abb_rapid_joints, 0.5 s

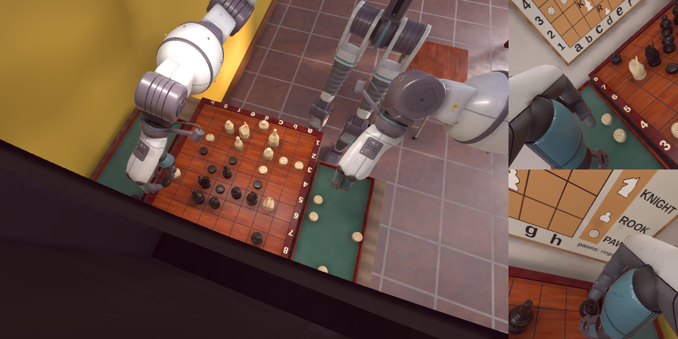R joints 48 30 -27 83 22 -73 30, 838 -311 130, 2 0 -100, 98 -18 2, 12, tips 21 34 153, 24 79 155, 8 55 86. L joints 66 47 -79 125 27 -81 76, 574 98 146, 1 0 -100, -100 3 -1, 21, tips 21 -29 154, 22 -87 155, 9 -54 93. Torso joints 554. Base. Camera 890 30 754, -31 -21 -93, -53 85 -1
T_ROB_R: MoveAbsJ [48.2,29.5,-26.6,82.5,21.8,-73.2,30.0], vmax, fine, tool0;
T_ROB_R: g_MoveTo 12.4;
T_ROB_R: Set_thumb [21.2,34.0,153.1];
T_ROB_R: Set_index [23.6,79.1,154.9];
T_ROB_R: Set_middle [8.4,54.6,85.6];
T_ROB_L: MoveAbsJ [66.1,47.4,-78.6,124.7,27.0,-80.6,76.1], vmax, fine, tool0;
T_ROB_L: g_MoveTo 20.9;
T_ROB_L: Set_thumb [21.4,-29.4,153.7];
T_ROB_L: Set_index [22.4,-87.1,155.2];
T_ROB_L: Set_middle [8.6,-54.4,92.7];
Set_torso [553.8];
Set_base [0.0,0.0,0.0];

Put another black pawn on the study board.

T_ROB_R: MoveAbsJ [47.9,27.5,-30.0,92.6,25.7,-78.4,25.8], vmax, fine, tool0;
T_ROB_R: g_MoveTo 0.0;
T_ROB_R: Set_thumb [22.4,37.2,152.3];
T_ROB_R: Set_index [24.0,76.0,154.3];
T_ROB_R: Set_middle [8.4,54.5,85.5];
T_ROB_L: MoveAbsJ [68.4,54.8,-77.3,126.1,32.4,-75.8,71.2], vmax, fine, tool0;
T_ROB_L: g_MoveTo 21.1;
T_ROB_L: Set_thumb [21.2,-29.2,153.7];
T_ROB_L: Set_index [22.3,-86.6,155.2];
T_ROB_L: Set_middle [8.6,-54.5,92.9];
Set_base [-0.1,-0.1,0.0];
